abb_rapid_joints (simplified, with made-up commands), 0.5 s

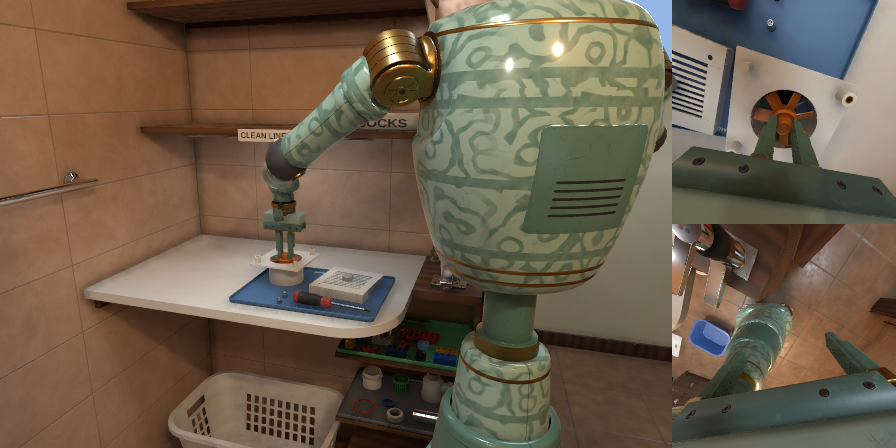R joints 54 49 -89 138 89 -110 113, 238 -169 201, 0 0 -100, 21 -98 0, 110. L joints 46 38 -53 53 84 -87 4, 503 400 86, 1 0 -100, 49 87 0, 20. Torso joints 501. Base. Camera -780 511 514, 95 -19 -26, -20 -98 0
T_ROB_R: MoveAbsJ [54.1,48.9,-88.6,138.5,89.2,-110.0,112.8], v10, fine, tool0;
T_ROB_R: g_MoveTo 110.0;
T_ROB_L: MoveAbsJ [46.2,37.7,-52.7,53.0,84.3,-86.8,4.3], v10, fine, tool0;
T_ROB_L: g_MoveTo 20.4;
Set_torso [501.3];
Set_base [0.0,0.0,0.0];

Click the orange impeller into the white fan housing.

T_ROB_R: MoveAbsJ [54.4,48.5,-88.6,138.0,89.7,-110.1,112.8], v10, fine, tool0;
T_ROB_L: MoveAbsJ [46.4,35.6,-52.7,48.4,83.0,-84.4,1.2], v40, fine, tool0;
T_ROB_L: g_MoveTo 0.1;
Set_base [-0.1,0.0,0.0];
